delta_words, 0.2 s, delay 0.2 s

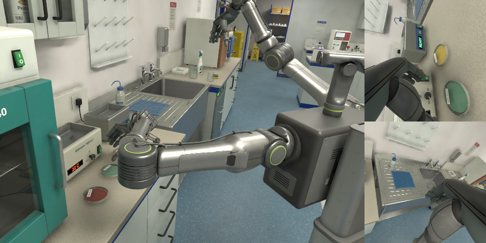R 200 143 1435, 0 100 0, -44 0 90, 114, tips 18 -13 147, 25 124 148, 5 125 149, -15 125 145, -33 123 122. L -255 587 1024, -60 79 -13, 22 1 -97, 105, tips 18 6 148, 25 -117 149, 5 -117 149, -15 -118 145, -33 -117 126. Camera 694, 3 39 92, 100 -7 0

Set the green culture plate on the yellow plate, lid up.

R right 0 tipaway 0 L left 12 down 45 near 5 tipaway 2 cw 3 tipleft 4 open 1t500500500m500500500r500500500l499498498
